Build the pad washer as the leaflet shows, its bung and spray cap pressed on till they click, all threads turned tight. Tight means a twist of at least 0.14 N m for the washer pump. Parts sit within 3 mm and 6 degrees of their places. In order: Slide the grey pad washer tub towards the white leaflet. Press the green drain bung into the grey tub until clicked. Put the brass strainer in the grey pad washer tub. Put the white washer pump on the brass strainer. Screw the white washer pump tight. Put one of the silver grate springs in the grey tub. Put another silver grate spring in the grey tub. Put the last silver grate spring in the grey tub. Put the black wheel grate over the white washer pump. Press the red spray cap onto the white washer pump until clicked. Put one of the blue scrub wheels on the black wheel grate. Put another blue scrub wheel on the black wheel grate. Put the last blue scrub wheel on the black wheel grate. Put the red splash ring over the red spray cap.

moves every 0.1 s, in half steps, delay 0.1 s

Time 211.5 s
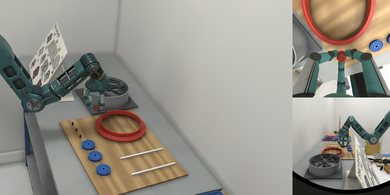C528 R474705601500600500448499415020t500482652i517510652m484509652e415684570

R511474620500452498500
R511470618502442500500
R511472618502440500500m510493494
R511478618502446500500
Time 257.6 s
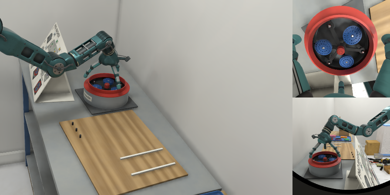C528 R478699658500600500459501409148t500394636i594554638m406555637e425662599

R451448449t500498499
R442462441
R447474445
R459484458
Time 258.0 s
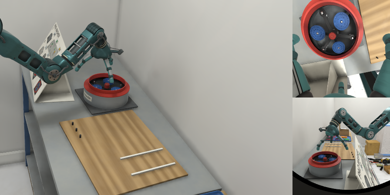C528 R467690647501600501459501409148t500392635i594554637m405555637e420671594

R472492474
R487498487
R496500496
hold
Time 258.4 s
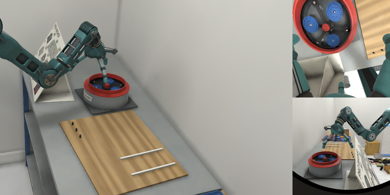C528 R463689643500600500459500409148t500392635i594554637m405555637e418673593

hold
hold
hold
hold
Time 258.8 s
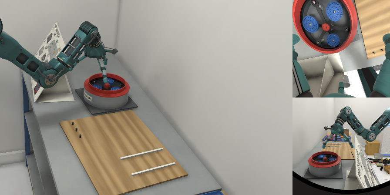C528 R463688643500600500459500409148t500392635i594554637m405555637e418673593

hold
hold
hold
hold
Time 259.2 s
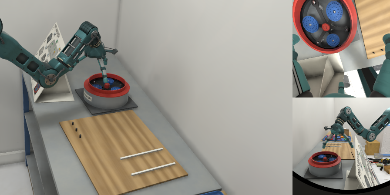C528 R463688643500600500459500409148t500392635i594554637m405555637e418673593

done
